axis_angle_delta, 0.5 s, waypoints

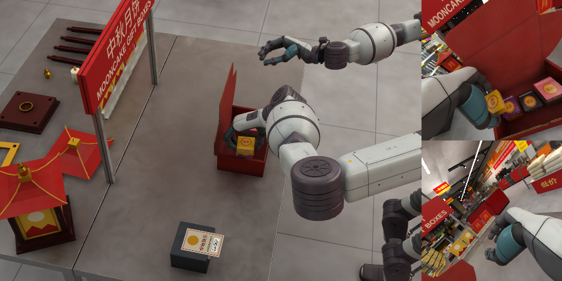R 664 -324 998, 82 49 -29, 52 -86 1, 24, tips 22 36 153, 30 80 154, 6 81 154. L 672 50 927, 1 0 -100, -100 -9 -1, 53, tips 22 -21 153, 30 -94 154, 6 -95 155. Base. Camera 538 1250 2246, 14 -66 -74, -98 -21 0

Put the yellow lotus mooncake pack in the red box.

right position: -0.1 -0.7 0.2; rotation: 0.61 -0.44 -0.65 2.6; gripper: 2.4; thumb: 0.0 0.0 0.0; middle: 0.0 -0.1 0.0
left position: -0.3 -9.6 0.0; rotation: 0.01 0.02 -1.00 5.2; gripper: 3.9; thumb: 0.0 -0.9 -0.1; index: 0.0 0.6 -0.1; middle: 0.0 0.4 -0.1
base: 0.0 0.0 0.0
